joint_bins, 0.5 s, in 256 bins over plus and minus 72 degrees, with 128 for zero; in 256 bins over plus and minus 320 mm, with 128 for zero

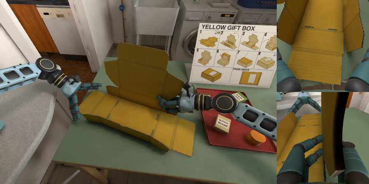R joints 40 65 -57 116 115 -28 39, 473 -80 74, 33 87 -37, 93 -37 -3, 0, tips 19 -5 129, 19 7 130, -19 7 131, -19 -5 130. L joints 93 59 -110 81 141 -73 -7, 483 230 36, -16 -68 -71, -97 22 0, 112, tips 19 95 113, 19 -94 113, -19 -95 113, -19 94 113. Torso joints 592. Base. Head 2 47. Camera 130 3 492, 68 3 -73, 4 -100 0

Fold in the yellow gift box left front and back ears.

128 128 128 128 128 128 128 0 128 128 128 128 128 128 128 128 128 128 128 128 126 116 127 115 132 124 122 255 128 128 128 128 128 128 128 128 128 128 128 128 128 128 128 128 128 128
